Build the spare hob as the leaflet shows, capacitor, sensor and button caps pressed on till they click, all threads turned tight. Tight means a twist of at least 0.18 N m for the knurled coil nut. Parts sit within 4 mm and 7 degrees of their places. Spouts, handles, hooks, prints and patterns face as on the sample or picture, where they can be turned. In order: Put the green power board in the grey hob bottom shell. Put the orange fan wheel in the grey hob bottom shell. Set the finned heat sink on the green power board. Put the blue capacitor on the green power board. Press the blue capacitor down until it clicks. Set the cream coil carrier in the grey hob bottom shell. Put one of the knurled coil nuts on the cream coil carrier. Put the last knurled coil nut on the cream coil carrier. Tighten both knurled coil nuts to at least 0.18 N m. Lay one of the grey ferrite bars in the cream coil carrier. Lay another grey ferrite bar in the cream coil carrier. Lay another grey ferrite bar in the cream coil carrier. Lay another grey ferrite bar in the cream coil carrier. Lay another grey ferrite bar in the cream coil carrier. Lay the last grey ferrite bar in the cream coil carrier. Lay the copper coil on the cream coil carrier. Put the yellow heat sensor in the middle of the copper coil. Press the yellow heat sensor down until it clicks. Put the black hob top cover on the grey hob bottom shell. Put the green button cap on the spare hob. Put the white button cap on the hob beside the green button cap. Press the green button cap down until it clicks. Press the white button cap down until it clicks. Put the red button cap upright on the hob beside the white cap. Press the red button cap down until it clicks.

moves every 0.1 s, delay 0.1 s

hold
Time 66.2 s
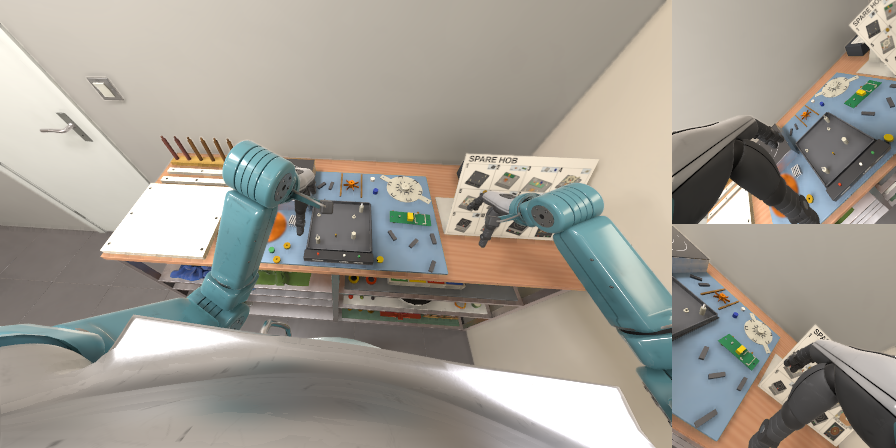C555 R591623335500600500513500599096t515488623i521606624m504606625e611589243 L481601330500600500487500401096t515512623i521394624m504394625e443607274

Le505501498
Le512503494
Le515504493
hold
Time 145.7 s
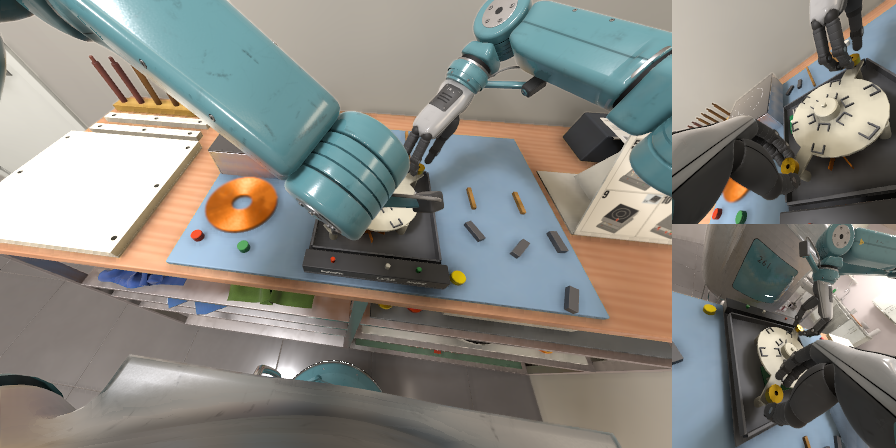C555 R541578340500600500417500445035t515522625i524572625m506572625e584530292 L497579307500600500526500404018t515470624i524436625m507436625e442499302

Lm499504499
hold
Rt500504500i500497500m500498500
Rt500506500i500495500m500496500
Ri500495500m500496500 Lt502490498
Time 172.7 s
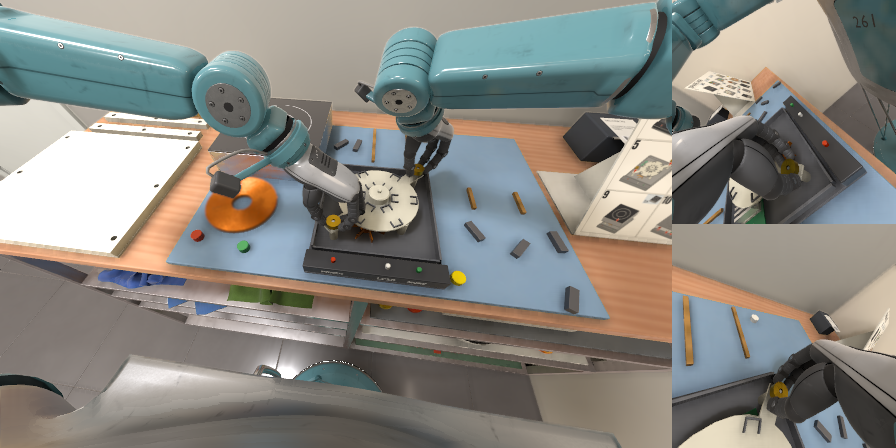C555 R540580340500600500592500540019t515530625i524563625m506564625e579518291 L497580307500600500401500517018t515471624i524437625m507437625e403518302

R501500500500552500500t501504499i499499499m500499499e457498508 L500500499500554500500t500495499i499501500m500503499
R501500500500555500500t499500500i501500500m500501500e459503506 L500500499500556500500t500501500i499500500m500501500
R500499500501527500500t500499500i500501500e477498502 L500499498500529500500t500502500i500499500m500499500
R500500500501483500500t500499500i500502500m500502500 L501500498500484500500t500502500i500498500m500498500
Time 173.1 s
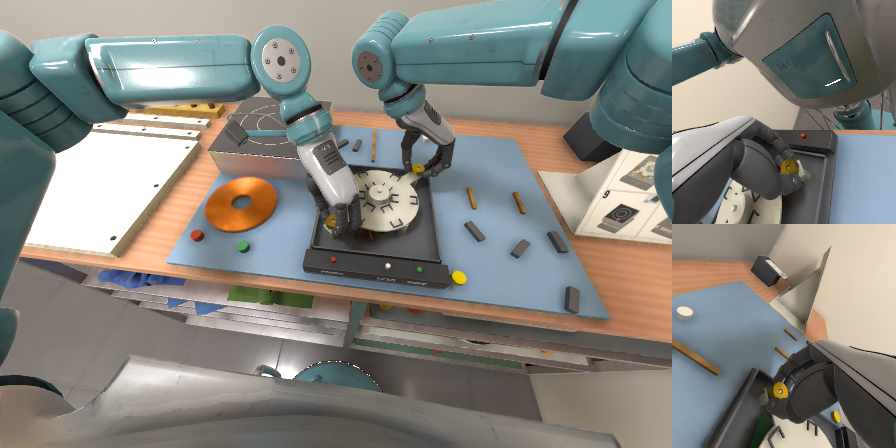C555 R540580340500600499595500469021t514528625i524563625m506565625e562518294 L497580307500600500438500579021t515472625i523436625m507437625e414530310

R500499499500454500500t501498500i500503500m500502500 L500500499501454501500t500501500i501497500m500497500
R500500499500446500500t500497500i500504500m500504500 L499500500500446500500t500502500i501497500m500497500e465478482
R500500500500450500500m500503500 L500500500500450500500i500499500e475466482
R500500500500458500500 L501499500500457499500
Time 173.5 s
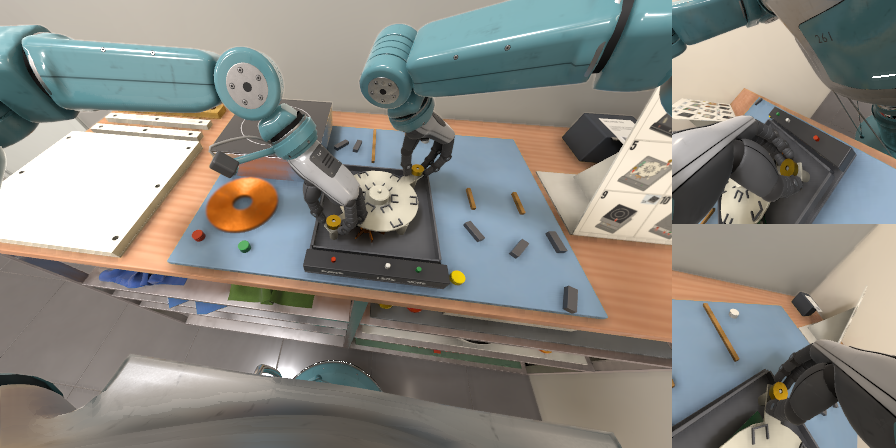C555 R540581341500600500595500530026t515526625i524567625m506568625e569512292 L497581307499600500404499528026t515474625i524434625m507434625e406526306

R500500500500463500500 L500499500500462499500i500499500m500498500
R500499500500465501500i500501500 L500500499499464500500
R500500500499464501500 L500500499499464500500i500498501e505489498
R500500500500463500500e529499486 L501500500500463500500
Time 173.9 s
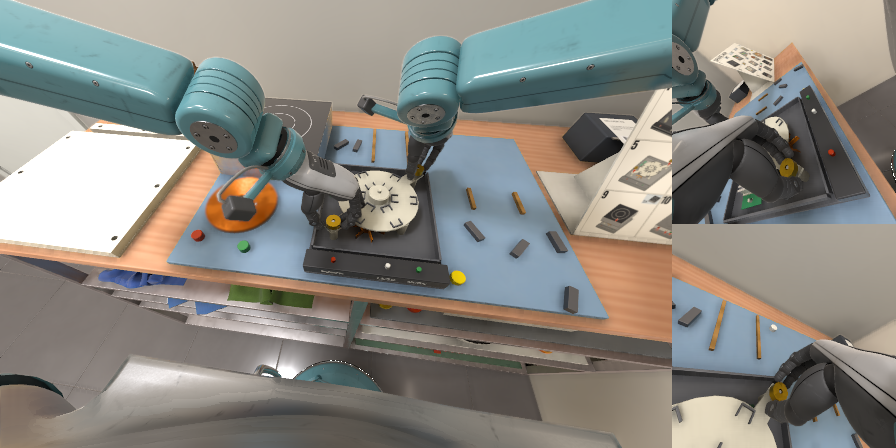C555 R540580341500600500565500576029t515525625i524568625m506569625e582509287 L496580306499600500404499474028t515475625i524433625m507432625e403513301

R500500501500461500500 L501500501500459500500
R500500500500455501500 L501499501500453500500
R501500499499450501500e537511480 L501499500501449499500
R501500500500451500500 L501500500501450499500
